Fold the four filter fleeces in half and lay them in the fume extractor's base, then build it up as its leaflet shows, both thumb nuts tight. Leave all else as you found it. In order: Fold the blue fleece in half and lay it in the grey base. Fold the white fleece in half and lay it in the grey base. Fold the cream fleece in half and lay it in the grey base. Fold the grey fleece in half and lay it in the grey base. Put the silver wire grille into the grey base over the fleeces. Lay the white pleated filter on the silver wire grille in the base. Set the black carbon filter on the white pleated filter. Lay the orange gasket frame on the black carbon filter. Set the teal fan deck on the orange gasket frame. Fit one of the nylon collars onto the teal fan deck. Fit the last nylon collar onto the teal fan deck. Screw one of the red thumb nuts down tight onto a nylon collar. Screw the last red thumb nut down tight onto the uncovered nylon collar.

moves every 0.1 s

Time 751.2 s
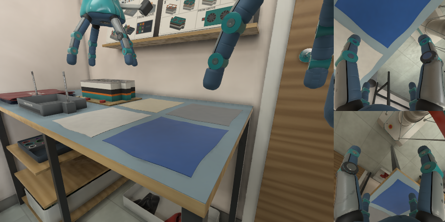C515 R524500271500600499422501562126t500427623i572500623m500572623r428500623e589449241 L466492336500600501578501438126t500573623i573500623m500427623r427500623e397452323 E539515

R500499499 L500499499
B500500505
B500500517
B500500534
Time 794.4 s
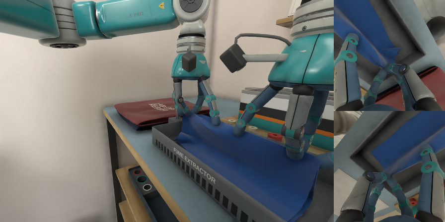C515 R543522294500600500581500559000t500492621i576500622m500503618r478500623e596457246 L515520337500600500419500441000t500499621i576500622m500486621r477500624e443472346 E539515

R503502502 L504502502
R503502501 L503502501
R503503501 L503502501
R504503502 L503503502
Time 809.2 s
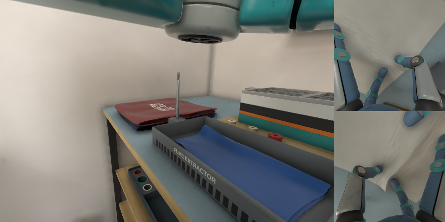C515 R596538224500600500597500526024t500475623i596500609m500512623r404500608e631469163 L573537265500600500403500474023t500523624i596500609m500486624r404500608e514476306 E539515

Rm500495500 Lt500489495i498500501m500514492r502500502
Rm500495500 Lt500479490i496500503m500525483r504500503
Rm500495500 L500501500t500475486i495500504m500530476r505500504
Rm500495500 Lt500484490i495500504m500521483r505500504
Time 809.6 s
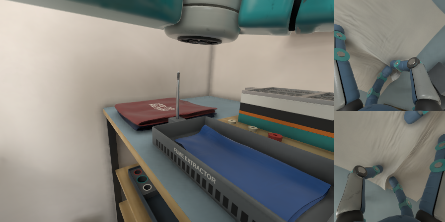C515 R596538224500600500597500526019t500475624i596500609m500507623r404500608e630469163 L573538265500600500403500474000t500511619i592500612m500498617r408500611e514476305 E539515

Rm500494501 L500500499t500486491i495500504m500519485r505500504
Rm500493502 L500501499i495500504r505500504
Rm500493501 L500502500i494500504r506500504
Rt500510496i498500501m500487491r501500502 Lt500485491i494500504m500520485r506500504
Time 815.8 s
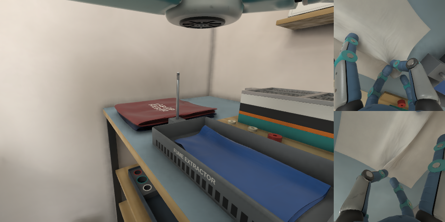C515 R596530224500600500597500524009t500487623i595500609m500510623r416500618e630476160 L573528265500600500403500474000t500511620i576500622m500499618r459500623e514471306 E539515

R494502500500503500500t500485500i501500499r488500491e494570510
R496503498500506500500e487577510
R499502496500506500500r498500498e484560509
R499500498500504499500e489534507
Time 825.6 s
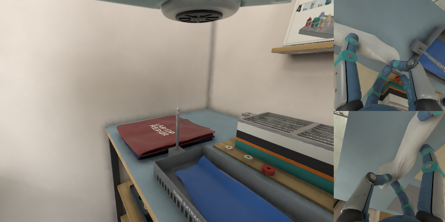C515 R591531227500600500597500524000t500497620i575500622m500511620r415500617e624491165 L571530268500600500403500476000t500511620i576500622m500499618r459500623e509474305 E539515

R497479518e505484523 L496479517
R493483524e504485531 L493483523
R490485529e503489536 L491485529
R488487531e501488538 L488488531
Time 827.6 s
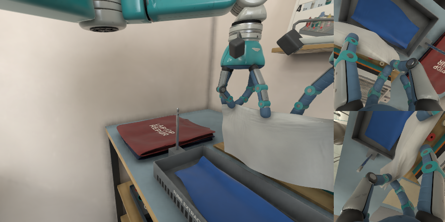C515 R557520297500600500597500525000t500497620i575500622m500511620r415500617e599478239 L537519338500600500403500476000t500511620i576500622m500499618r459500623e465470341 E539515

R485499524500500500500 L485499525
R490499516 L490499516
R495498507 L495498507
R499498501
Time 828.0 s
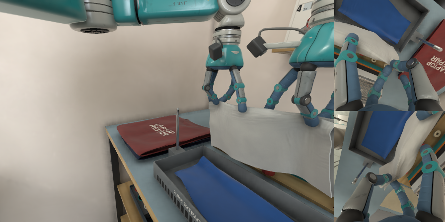C515 R553521305500600500597500525000t500497620i575500622m500511620r415500617e591477244 L533520346500600500403500476000t500511620i576500622m500499618r459500623e461470342 E539515

hold
hold
L500499499
hold
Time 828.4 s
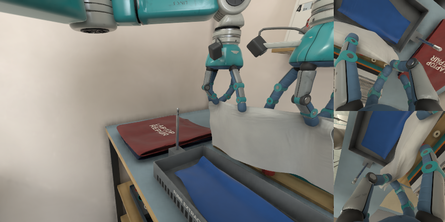C515 R553520305500600500597500525000t500497620i575500622m500511620r415500617e591477244 L533519346500600500403500476000t500511620i576500622m500499618r459500623e461470342 E539515

L500499498
L500499498
L500499499
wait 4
Rr497500498
Rr502500501
Rr505500503
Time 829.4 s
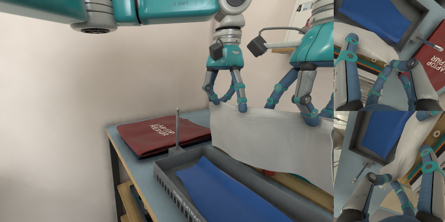C515 R553520305500600500597500525000t500497620i575500622m500511620r414500617e591477244 L533520346500600500403500476000t500511620i576500622m500499618r459500623e461470342 E539515

Rr512500507
Rr512500506
hold
hold
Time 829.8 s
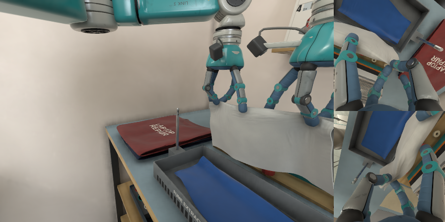C515 R553520305500600500597500525000t500497620i575500622m500511620r427500624e591477244 L533520346500600500403500476000t500511620i576500622m500499618r459500623e461470342 E539515

Rr505500502
Rr505500502
Rr505500501
hold
Rr503500500
Rr495500497
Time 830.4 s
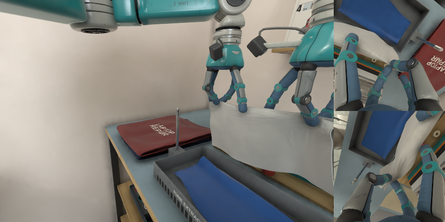C515 R553520305500600500597500525000t500497620i575500622m500511620r434500626e591477244 L533520346500600500403500476000t500511620i576500622m500499618r459500623e461470342 E539515

Rr507500501
Rr508500502
Rr511500502
Rr508500501
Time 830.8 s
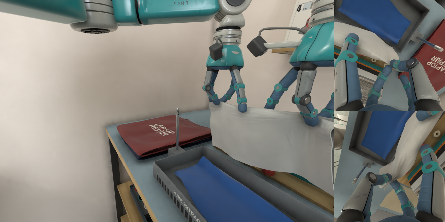C515 R553520305500600500597500525000t500497620i575500622m500511620r440500627e591477244 L533520346500600500403500476000t500511620i576500622m500499618r459500623e461470342 E539515

Rr506500500
Rr506500500
Rr506500500
Rr505500500
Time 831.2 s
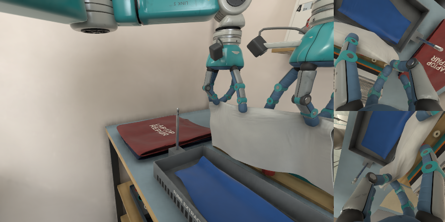C515 R553520305500600500597500525000t500497620i575500622m500511620r448500627e591477244 L533520346500600500403500476000t500511620i576500622m500499618r459500623e461470342 E539515

Rr505500499
Rr504500499
Rr504500499
Rr504500499
Rr504500499 L499499499
R499501499r504500499 L499501499
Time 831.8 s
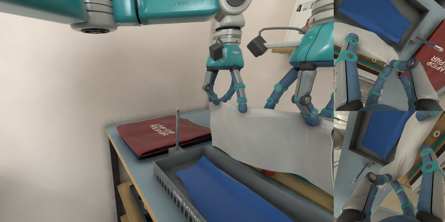C515 R553520305500600500597500525000t500497620i575500622m500511620r456500625e591477244 L533520345500600500403500476000t500511620i576500622m500499618r459500623e461470342 E539515

R498503499r504500498 L498503499
R498504499r504500498 L498504499
R498504499 L498504499
R498505499 L498504499
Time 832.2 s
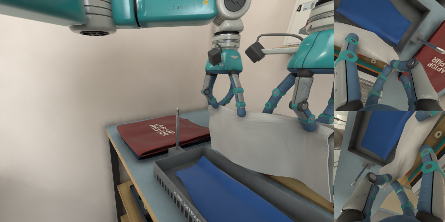C515 R552523305500600500597500525000t500498620i575500622m500511620r460500623e591478244 L532522345500600500403500476000t500511620i576500622m500499618r459500623e460471342 E539515

R498505499 L498504499
R498504499 L498504499
R498504499 L498505499
R498504499 L499505499
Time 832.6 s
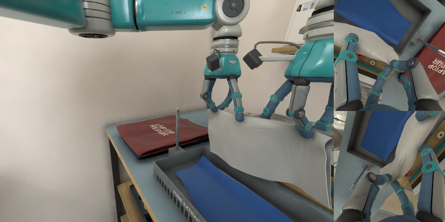C515 R552525305500600500597500525000t500498620i575500622m500511620r460500623e591480244 L532524345500600500403500476000t500511620i576500622m500499618r459500623e460473342 E539515

R498504500 L499504499500500499500
R499504500 L498503499
R499504499 L498504499
R498504499 L499504499
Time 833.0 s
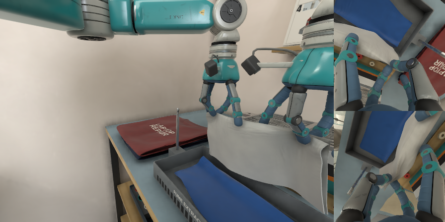C515 R552527305500600500597500525000t500498620i575500622m500511620r460500623e591481244 L531527345500600500403500476000t500511620i576500622m500499618r459500623e459474343 E539515

R498505499 L499504499
R499505499 L498504499
R499504498 L498505499
R498504498 L499504499
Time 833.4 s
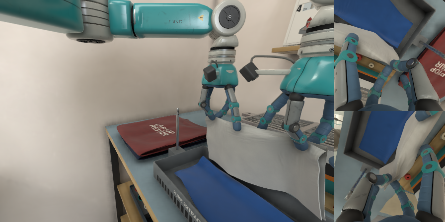C515 R551530305500600500597500525000t500498620i575500622m500511620r460500623e591483244 L531529345500600500403500476000t500511620i576500622m500499618r459500623e458475343 E539515

R498504499 L499504499
R498504499 L499504499
R499504499 L498504499
R499504499 L498504498
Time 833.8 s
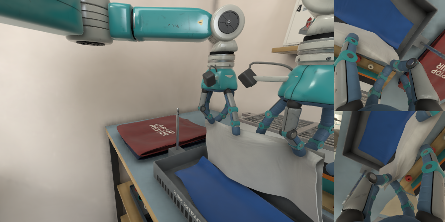C515 R551533304500600500597500525000t500498620i575500622m500511620r460500623e591484244 L531532345500600500403500476000t500511620i576500622m500499618r459500623e458476343 E539515

R499504499 L498504498
R498504499 L498504499
R498504499 L499504499
R498504498 L498504498
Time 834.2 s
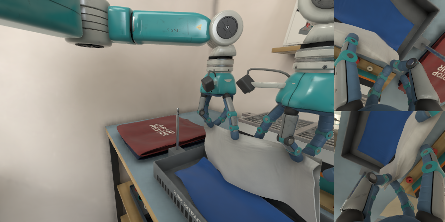C515 R550535304500600500597500525000t500498620i575500622m500511620r460500623e591486244 L530535345500600500403500476000t500511620i576500622m500499618r459500623e458478343 E539515

R498504498 L497504497
R497504498e500500500 L497503498
R497503498 L497503498
R497502498 L497504498
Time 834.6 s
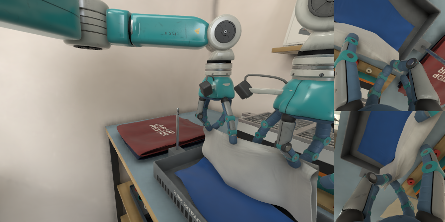C515 R549537304500600500597500525000t500498620i575500622m500511620r460500623e591486244 L529537344500600500403500476000t500511620i576500622m500499618r459500623e457478343 E539515

R497503497 L497504498
R496504497 L496503497
R496503497 L496502497
R496503497 L496502497
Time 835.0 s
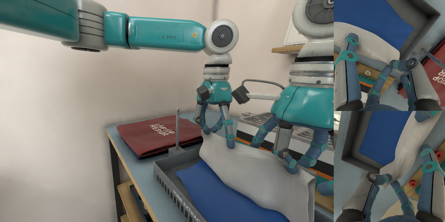C515 R548539303500600500597500525000t500498620i575500622m500511620r460500623e590487244 L528539343500600500403501476000t500511620i576500622m500499618r459500623e456479344 E539515

R496503498 L496503497
R496503498 L496503497
R496503497 L496502498
R496502497 L496502498
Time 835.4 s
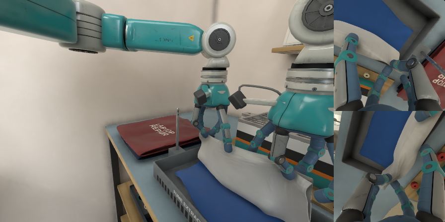C515 R546541302500600500597500525000t500498620i575500622m500511620r460500623e590489244 L526540342500600500403500476000t500511620i576500622m500499618r459500623e454480344 E539515

R496502497 L496503497
R496503497 L496503497
R496503497 L496502497
R496502497 L496502497
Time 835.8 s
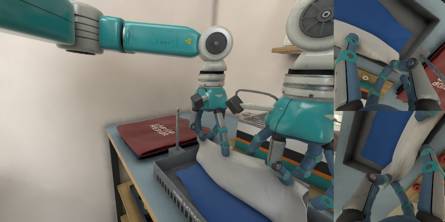C515 R545543301500600500597500525000t500498620i575500622m500511620r460500623e590490244 L525542341500600500403500476000t500511620i576500622m500499618r459500623e453481344 E539515

R495502497 L496502497
R495502497 L496502497
R496503497 L495503497
R496503497 L495503497
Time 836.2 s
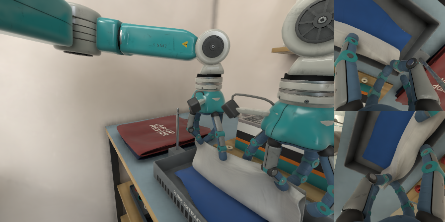C515 R543545300500600500597500525000t500498620i575500622m500511620r460500623e589491244 L523544341500600500403501476000t500511620i576500622m500499618r459500623e451482344 E539515

R496503498 L495502497
R496502498 L496502497
R496502497 L496503497
R496502497 L496503497
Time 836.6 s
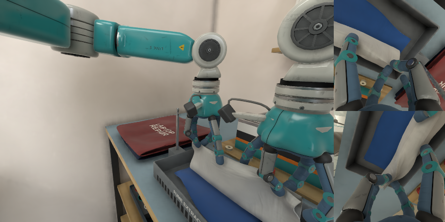C515 R542546299500600500597500525000t500498620i575500622m500511620r460500623e589492244 L521546340500600500403500476000t500511620i576500622m500499618r459500623e450482344 E539515

R496503497 L496502497
R496503497 L496502497
R495502497 L496502498
R495502497 L495502498
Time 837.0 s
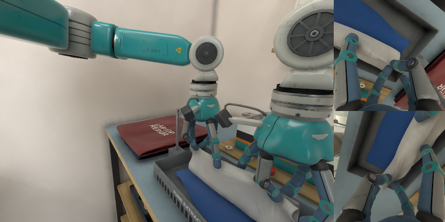C515 R540548298500600500597500525000t500498620i575500622m500511620r460500623e588493244 L520547339501600500403501476000t500511620i576500622m500499618r459500623e449483344 E539515

R495502497 L495502497
R496502497 L496503496
R496503497 L496503497
R496503497 L496502497
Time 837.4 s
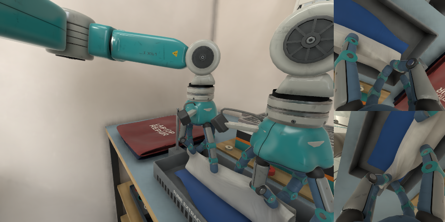C515 R538550297500600500597500525000t500498620i575500622m500511620r460500623e588494244 L518549338500600500403500476000t500511620i576500622m500499618r459500623e447484345 E539515

R496502497 L496502497
R496502497 L496502497
R496503497 L496502497
R496503497 L495502497
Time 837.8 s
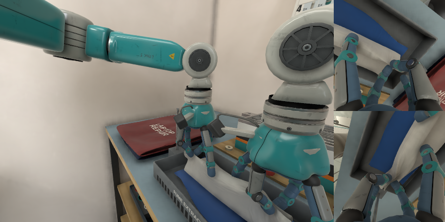C515 R537551296500600500597500525000t500498620i575500622m500511620r460500623e587495244 L517550337500600500403501476000t500511620i576500622m500499618r459500623e446484345 E539515

R496502497 L495503497
R495502498 L496503497
R495502498 L496502498
R496502497 L496502498
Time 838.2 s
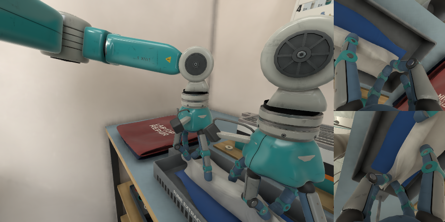C515 R535553296500600500597500525000t500498620i575500622m500511620r460500623e587496245 L515552336500600500403501476000t500511620i576500622m500499618r459500623e444485345 E539515

R496502497 L496502497
R496503497 L496502497
R496503497 L495502497
R496503497 L495503497
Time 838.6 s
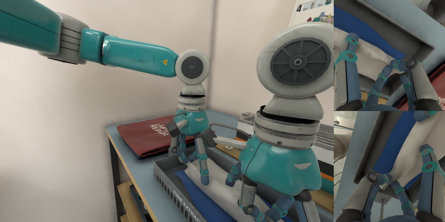C515 R534554295500600500597500525000t500498620i575500622m500511620r460500623e586497245 L514553335500600500403501476000t500511620i576500622m500499618r459500623e443486345 E539515

R495502497 L496503497
R495502497 L496502497
R496502497 L496502497
R496503497 L495502497
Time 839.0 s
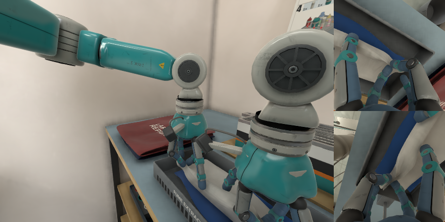C515 R532556294500600500597500525000t500498620i575500622m500511620r460500623e585499245 L512555334500600500403501476000t500511620i576500622m500499618r459500623e442487345 E539515

R496503497 L495502497
R496502497 L496502497
R496502498 L496503497
R496501498 L496502498
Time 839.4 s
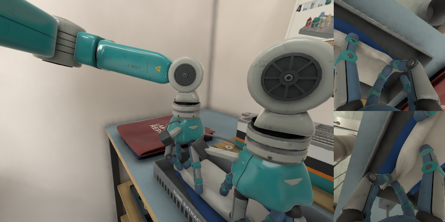C515 R531558293500600500597500525000t500498620i575500622m500511620r460500623e585500245 L510557333501600500403501476000t500511620i576500622m500499618r459500623e441487345 E539515

hold
R499499499
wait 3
Lt500509501m500493502
Lt500515503m500492503
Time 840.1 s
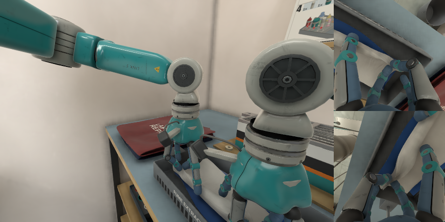C515 R530558293500600500597500525000t500498620i575500622m500511620r460500623e584500245 L510557333500600500403501476000t500511620i576500622m500499618r459500623e440487345 E539515

Lt500515503m500491503
Lm500490504
Lm500490503
hold
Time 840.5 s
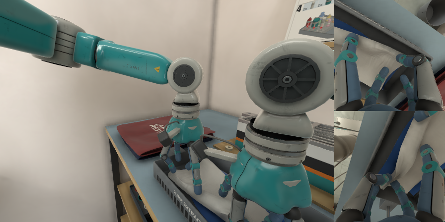C515 R530558293500600500597500525000t500498620i575500622m500511620r460500623e584500245 L510557333500600500403501476022t500526623i576500622m500490621r459500623e440487345 E539515

hold
hold
hold
Rt500489503m500509503
Rt500486504m500510503
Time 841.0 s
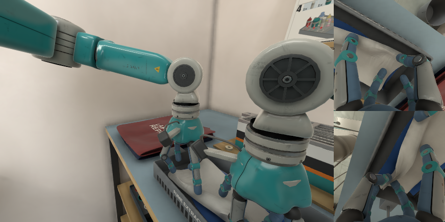C515 R530558293500600500597500525000t500497620i575500622m500511620r460500623e584500245 L510557333500600500403501476029t500526623i576500622m500484623r459500623e440487345 E539515

hold
Rt500492502m500510502
Rm500508501
hold
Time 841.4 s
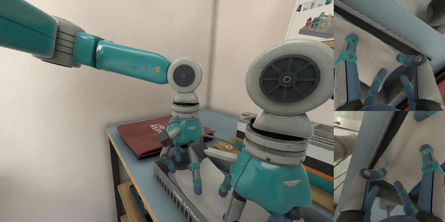C515 R530558293500600500597500525025t500484623i575500622m500523623r460500623e584500245 L510557333500600500403501476029t500526623i576500622m500484623r459500623e440487345 E539515

hold
hold
hold
R498496499 L499496498
R497493498e501494501 L498493498
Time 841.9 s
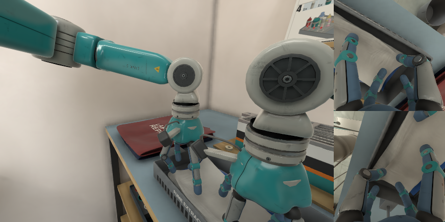C515 R530558293500600500597500525029t500483623i575500622m500526623r460500623e584500245 L510557333500600500403500476029t500526623i576500622m500484623r459500623e440487345 E539515

R495488496 L496489497
R494484496 L494486496
R492480495 L492481496
R492477495 L492477496
